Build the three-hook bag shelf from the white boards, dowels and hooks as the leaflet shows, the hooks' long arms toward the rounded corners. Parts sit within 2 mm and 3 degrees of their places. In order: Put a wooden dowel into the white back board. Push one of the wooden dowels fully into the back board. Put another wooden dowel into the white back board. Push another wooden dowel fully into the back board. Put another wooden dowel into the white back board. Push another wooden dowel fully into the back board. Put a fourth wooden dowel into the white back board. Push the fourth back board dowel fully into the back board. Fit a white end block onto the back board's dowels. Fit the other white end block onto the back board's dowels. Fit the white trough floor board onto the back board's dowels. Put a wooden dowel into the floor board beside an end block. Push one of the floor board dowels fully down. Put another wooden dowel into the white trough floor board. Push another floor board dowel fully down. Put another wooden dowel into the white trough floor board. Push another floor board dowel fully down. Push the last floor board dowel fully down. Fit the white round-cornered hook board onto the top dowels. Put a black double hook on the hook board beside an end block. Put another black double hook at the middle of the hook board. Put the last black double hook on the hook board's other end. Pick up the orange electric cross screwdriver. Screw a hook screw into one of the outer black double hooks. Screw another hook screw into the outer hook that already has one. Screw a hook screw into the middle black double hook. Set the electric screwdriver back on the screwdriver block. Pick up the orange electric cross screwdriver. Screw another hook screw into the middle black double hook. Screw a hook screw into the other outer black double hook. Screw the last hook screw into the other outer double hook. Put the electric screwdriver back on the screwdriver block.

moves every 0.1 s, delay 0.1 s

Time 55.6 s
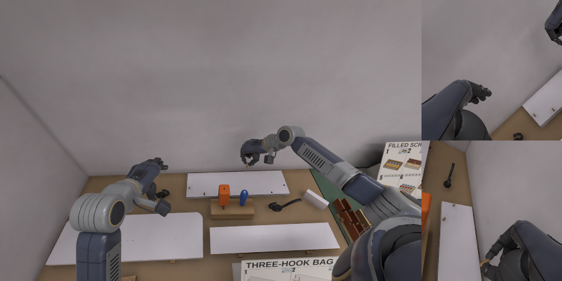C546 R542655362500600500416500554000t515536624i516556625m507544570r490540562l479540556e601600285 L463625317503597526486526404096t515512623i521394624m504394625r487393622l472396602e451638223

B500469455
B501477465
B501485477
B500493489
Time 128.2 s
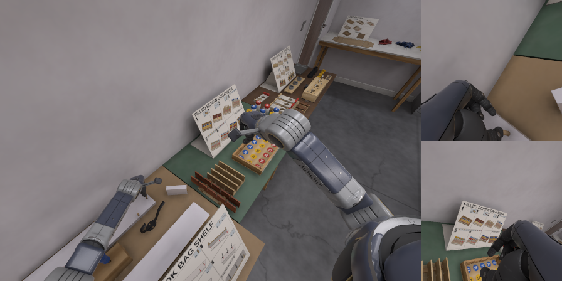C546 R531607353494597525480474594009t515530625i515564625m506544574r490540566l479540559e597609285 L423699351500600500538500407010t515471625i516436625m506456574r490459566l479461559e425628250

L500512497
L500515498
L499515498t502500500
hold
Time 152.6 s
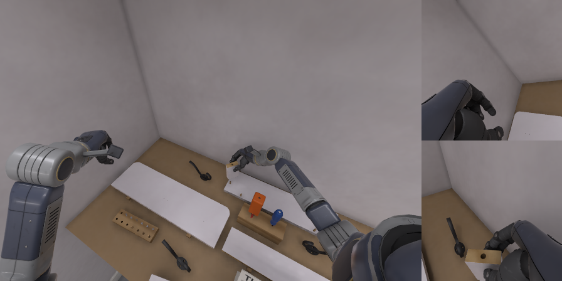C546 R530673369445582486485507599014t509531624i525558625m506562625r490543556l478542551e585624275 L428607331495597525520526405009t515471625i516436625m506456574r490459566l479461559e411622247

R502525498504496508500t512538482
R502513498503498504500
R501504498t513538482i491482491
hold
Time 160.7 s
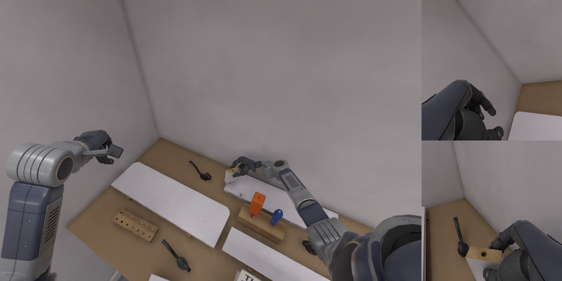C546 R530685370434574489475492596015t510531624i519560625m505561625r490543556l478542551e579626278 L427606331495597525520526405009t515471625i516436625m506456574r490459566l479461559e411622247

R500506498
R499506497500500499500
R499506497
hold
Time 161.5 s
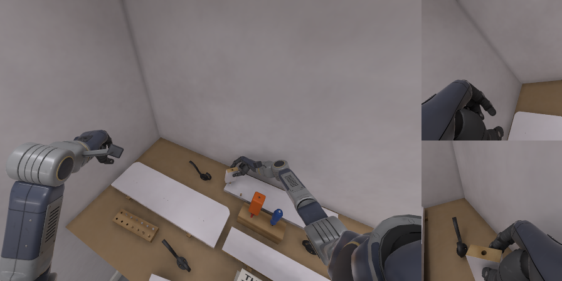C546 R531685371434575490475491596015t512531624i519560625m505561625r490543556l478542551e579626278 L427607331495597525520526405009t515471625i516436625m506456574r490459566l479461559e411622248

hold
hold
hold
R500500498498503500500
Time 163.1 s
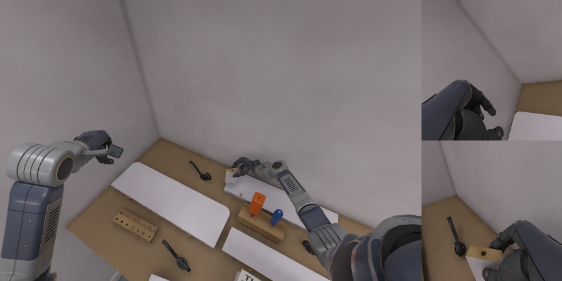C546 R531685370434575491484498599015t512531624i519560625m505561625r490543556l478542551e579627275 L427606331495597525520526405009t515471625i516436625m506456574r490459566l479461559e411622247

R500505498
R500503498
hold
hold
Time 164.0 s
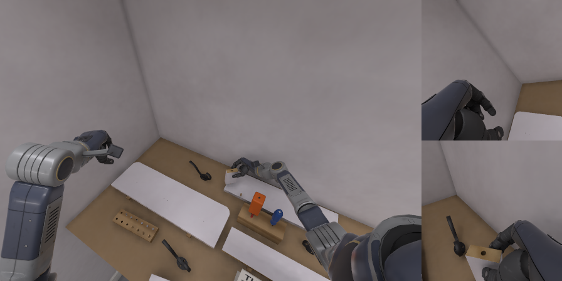C546 R531686370434575491484497599015t513531624i519560625m505560625r490543556l478542551e579627276 L428607331495597525520526405009t515471625i516436625m506456574r490459566l479461559e411622247

Rt499499500i499501500m500501500
R500503497t499498500i498502500m500502500
Rt499497500i498503500m500503500
Rt500496500i499503500m500504500
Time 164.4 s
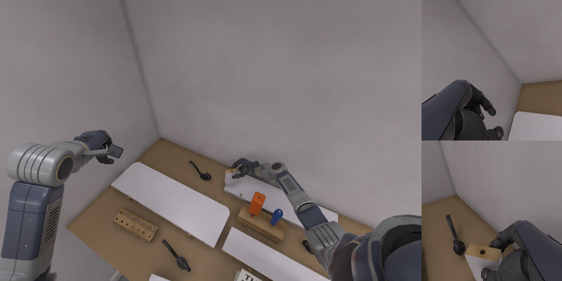C546 R531687370434575491484498599019t513529624i519562626m505563625r490543556l478542551e578627276 L427607331495597525520526405009t515471625i516436625m506456574r490459566l479461559e411622247

Rt501490500i501512500m500512500r500500503l500498504
Rt502492500i503510500m500510500r500499504l500499503
Rm501507500r500498507l501498506
Ri504502500r500499504
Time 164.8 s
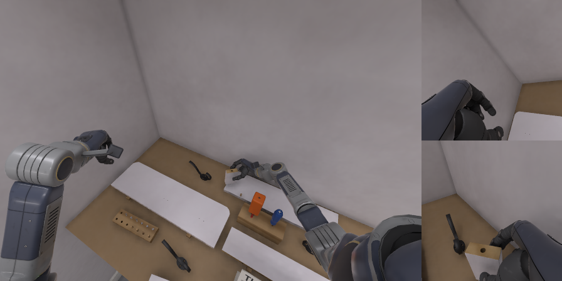C546 R531687370434575491484498599037t513521624i519572626m505572625r490542558l478540553e578627275 L427606331495597525520526405009t515471625i516436625m506456574r490459566l479461559e411622247

Rt501500500r500501504l500500503
R500498500r500500502l500500502
R500497499r500500502l500500502
R500496499
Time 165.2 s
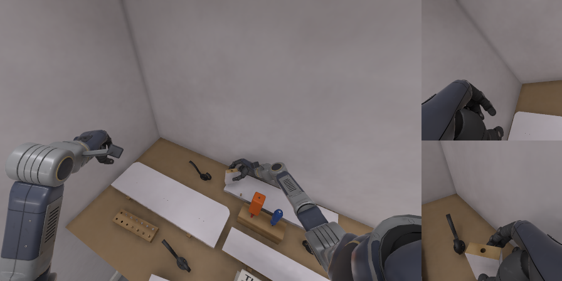C546 R531687370434575491484498599040t515519624i523574626m506574625r490542564l478540558e578627275 L427607331495597525520526405009t515471625i516436625m506456574r490459566l479461559e411622247

R500496498r500499501e504498501
R500493498r500499501e505498500
R500489499501500499500e505498498
R499486499501500495500r500500501
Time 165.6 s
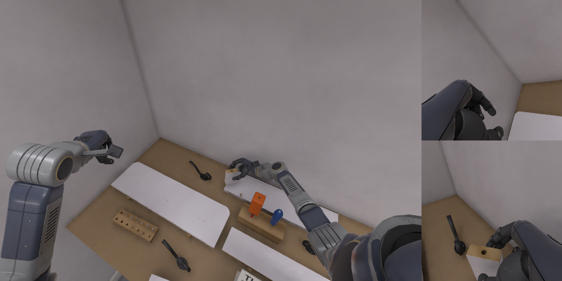C546 R531685370434575491484498599040t515519624i523574626m506574625r490541565l478539559e580627275 L428606331495597525520526405009t515471625i516436625m506456574r490459566l479461559e411622247

R498485498501500490500
R497487498502499486500
R496490498503499483500
R496492498503499482500
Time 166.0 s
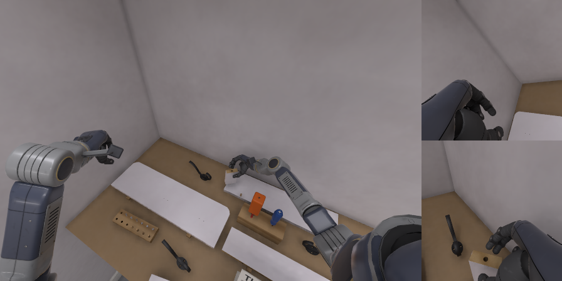C546 R530680370445583492483498599040t515519624i523574626m506574625r490541566l478539559e583626273 L427607331495597525520526405009t515471625i516436625m506456574r490459566l479461559e411622247

R496492498502499482500
R496492498502499481500
R496492497503499481500
R496492497503499482500
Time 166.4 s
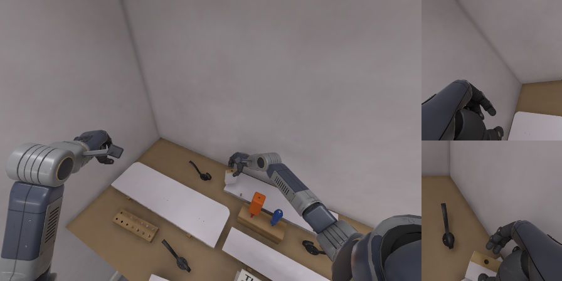C546 R529678369470595495481499598040t515519624i523574626m506574625r490541566l478539559e585624275 L427607331495597525520526405009t515471625i516436625m506456574r490459566l479461559e411622247

R496493498502499482500
R497494499502499485500
R498495499502499490500
R499498498501499495500
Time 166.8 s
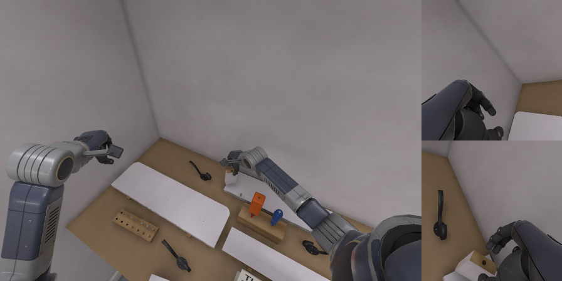C546 R529675369495600499480500598040t515519624i523574626m506574625r490541566l478539559e583623279 L428607331495597525520526405009t515471625i516436625m506456574r490459566l479461559e411622247

hold
hold
hold
R500499499
R500505499500501500500
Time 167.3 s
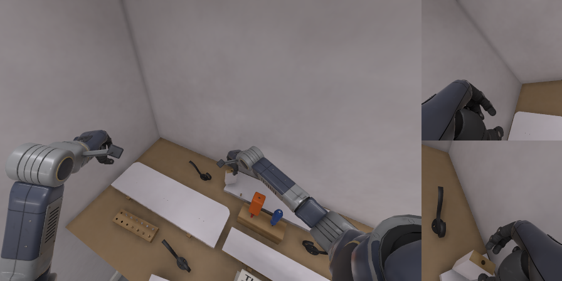C546 R529674369500600500479500598040t515519624i523574626m506574625r490541566l478539559e582623280 L427607331495597525520526405009t515471625i516436625m506456574r490459566l479461559e411622247

R501515499500501499500e498500502
R500519499500501499500
R501515499
R500508499
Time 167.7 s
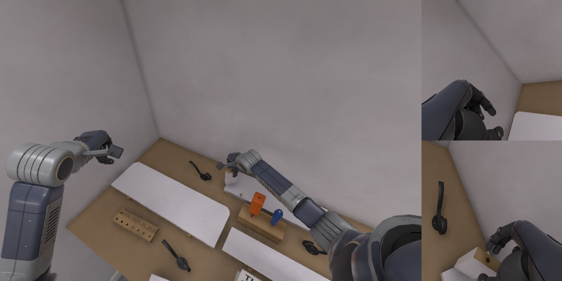C546 R529680369501600500480501598040t515519624i523574626m506574625r490541566l478539559e582623280 L428607331495597525520526405009t515471625i516436625m506456574r490459566l479461559e411622247

R500503499
hold
hold
Rt500504500i500494499m500496500
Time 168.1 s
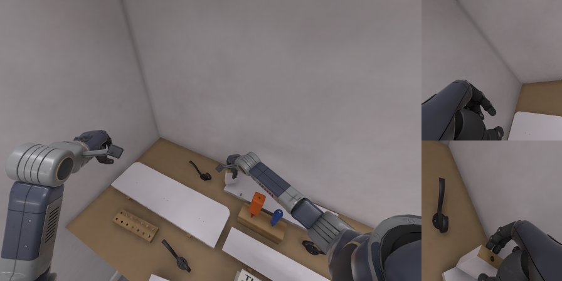C546 R529682369501600500481500598040t515519624i523574626m506574625r490541566l478539559e581624280 L428607331495597525520526405009t515471625i516436625m506456574r490459566l479461559e411622247

hold
Rt500504500i500495500m500496500
Rt500503500i500497500m500496500
Rt500503500i500497500m500496500
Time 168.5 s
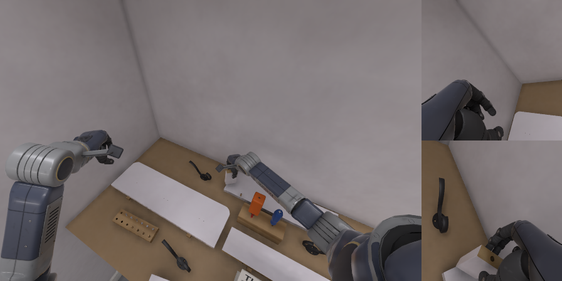C546 R529682369501600500481500598031t515523624i523568625m506570625r490541566l478539559e581624280 L428607331495597525520526405009t515471625i516436625m506456574r490459566l479461559e411622247

Rt500503500i500496500m500496500
Rt500503500i500496500m500496500
Rt500503500i500499500m500496500
Rt500504500i500501500m500495500
Rm500501500
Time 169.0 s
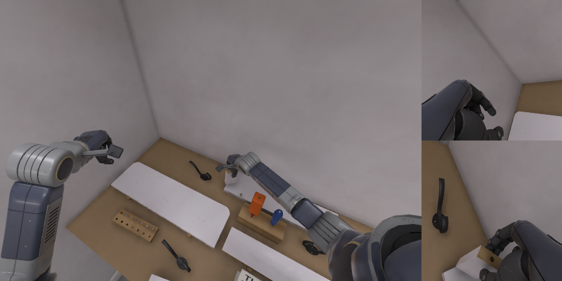C546 R529682369501600500481500598023t515527624i523565625m506565625r490541566l478539559e581624280 L428607331495597525520526405009t515471625i516436625m506456574r490459566l479461559e411622247

R501499498t500504500m500501500
Rt500504500
hold
Rt500504500
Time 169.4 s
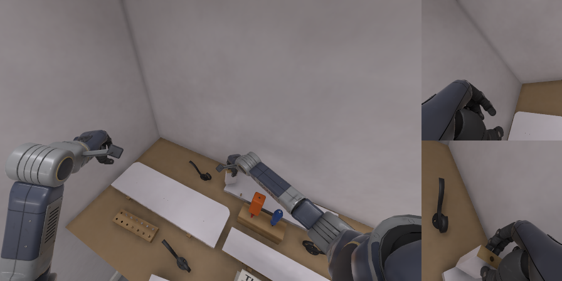C546 R529682369501600500481500598020t515532624i523566625m506566626r490541566l478539559e581624280 L428607331495597525520526405009t515471625i516436625m506456574r490459566l479461559e411622247

Rt500504499i500497500m500496499
Rt501514495i499491498m499491497r500500497l501500498
Rt503524490i498486496m499486494
Rt503526489i498486495m499486494r500500497l501500497
Rm500485494r500500497
Rm500486494r500500497l500500498
Rr500500497l500500498
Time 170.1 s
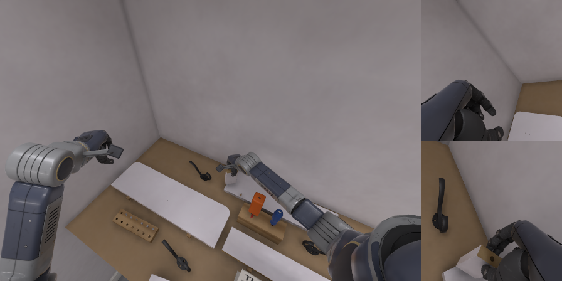C546 R529682369501600500481500598015t515534624i523564625m507564625r490540562l479540556e581624280 L428607331495597525520526405009t515471625i516436625m506456574r490459566l479461559e411622247

Rr500500497l500500498
hold
Rr500501497l500501498
hold
R500499499500499500500
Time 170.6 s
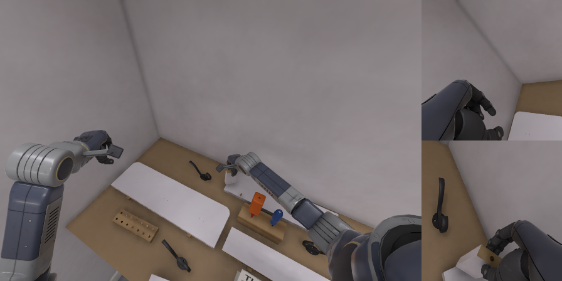C546 R529682369501600500481500598015t515534624i523564625m507564625r490541558l479540553e581624280 L428607331495597525520526405009t515471625i516436625m506456574r490459566l479461559e411622247

R500499499500495500500r499501499l500501498
R500499499500489500500
R500499499500484500500
R500499499500482501500r500501499
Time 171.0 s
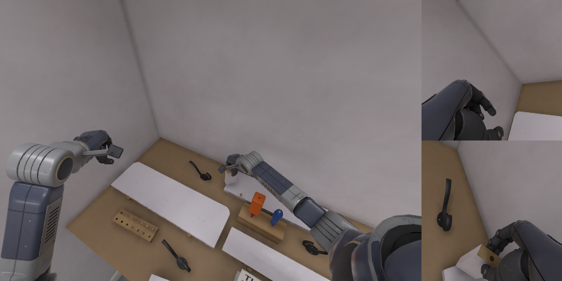C546 R529682369501600500470501595015t516534624i523564625m507564625r490542557l478541551e582623280 L428607331495597525520526405009t515471625i516436625m506456574r490459566l479461559e411622247

R500499499500482501500e512487510
R500499498500481500500
R500499498500481500500
R500499498500481500500
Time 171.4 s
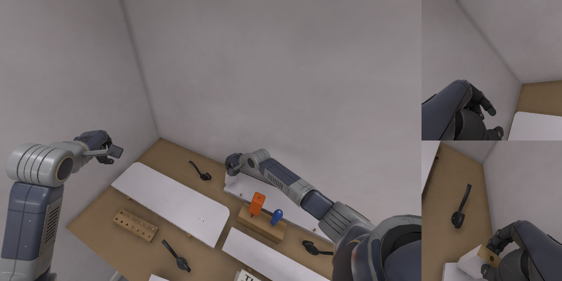C546 R529682369501600500444501583015t516534624i523565625m507564625r490543556l478541551e587618284 L427607331495597525520526405009t515471625i516436625m506456574r490459566l479461559e411622247

R499499498500481500500
R499499498500481501500
R500499498500481501500
R500499498500481500500
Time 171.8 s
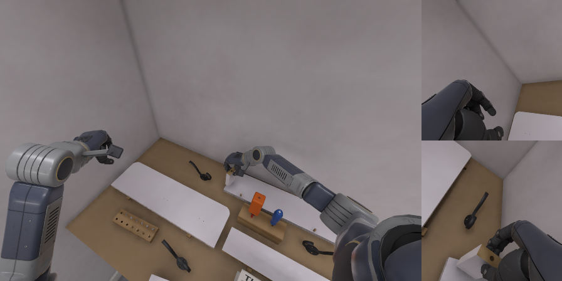C546 R529682369500600500423500564015t516534624i523564625m507564625r490543556l478541551e588614288 L427607331495597525520526405009t515471625i516436625m506456574r490459566l479461559e411622247

R500499499500484500500
R500499499500488500500
R500499498500492500500
Rt501525490r500501500
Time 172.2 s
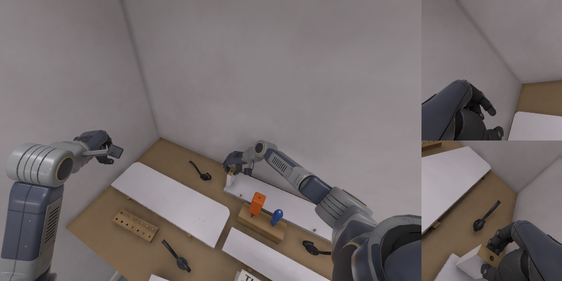C546 R529682369500600500411500546015t516534624i523565625m507564625r490543556l478541551e586613291 L428607331495597525520526405009t515471625i516436625m506456574r490459566l479461559e411622247

hold
hold
Rt501524490i499487496m499487495
Rt500512496i500494498m499494498
Rt500499500i500501500m501500500
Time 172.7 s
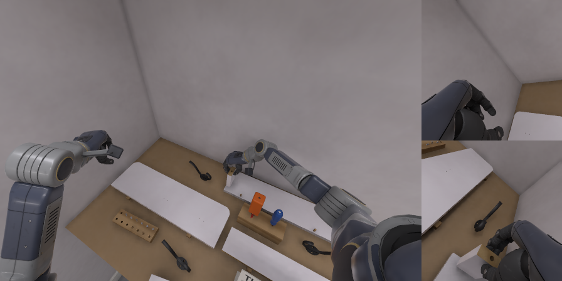C546 R529682369500600500411500545015t516534624i523565625m507564625r490543556l478541551e586612292 L428607331495597525520526405009t515471625i516436625m506456574r490459566l479461559e411622247

Rt500498500i499502500m500501500
Rt500497500i499503500m500503500
Rt500497500i500503500m500504500
Rt500490500i500508500m500509499r500498502l500499501
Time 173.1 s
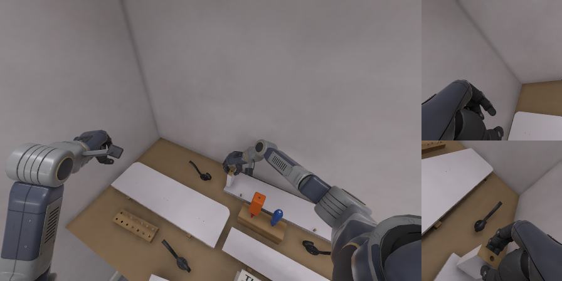C546 R529682369500600500410500545020t516531624i523567625m507566625r490543556l478541551e586612292 L428607331495597525520526405009t515471625i516436625m506456574r490459566l479461559e411622247

R500499499t500490500m500507500r500499503l500499503
Rt500491500i500504500r500498507l501498506
Ri501501500
Rt499498500r500499503
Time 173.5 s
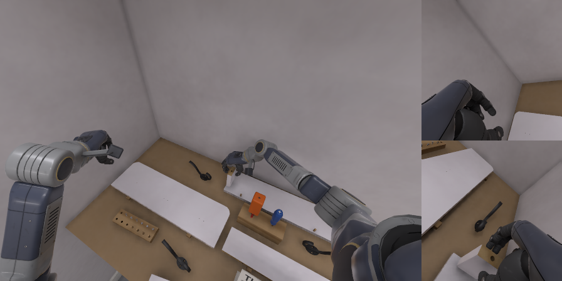C546 R529682369500600500410500545038t516521624i523574625m507574625r490542559l478540554e586612292 L428607331495597525520526405009t515471625i516436625m506456574r490459566l479461559e411622247

Rr500500502l500500502
Rr500500502l500500502
hold
Rr500500502l500500502
R500496499
R500492499r500499501
